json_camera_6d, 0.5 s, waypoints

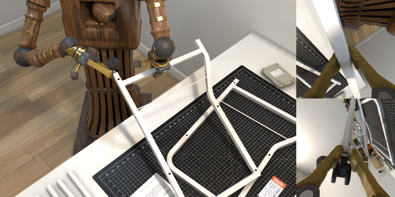R -140 -92 1222, 79 52 -32, 36 2 93, 12. L 27 -103 1271, -11 29 95, -49 -85 20, 11. Camera 1878, 1 -65 -76
{"right": {"position": [-0.140, -0.092, 1.222], "rotation": [-0.497, 0.851, 0.169, 0.360, 0.025, 0.933], "gripper": 0.012}, "left": {"position": [0.027, -0.103, 1.271], "rotation": [-0.865, 0.443, -0.234, -0.489, -0.849, 0.202], "gripper": 0.011}}

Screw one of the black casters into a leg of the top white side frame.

{"right": {"position": [-0.138, -0.093, 1.224], "rotation": [-0.415, 0.847, 0.332, 0.517, -0.081, 0.852], "gripper": 0.030}, "left": {"position": [0.026, -0.103, 1.270], "rotation": [-0.862, 0.447, -0.239, -0.494, -0.846, 0.199], "gripper": 0.000}}
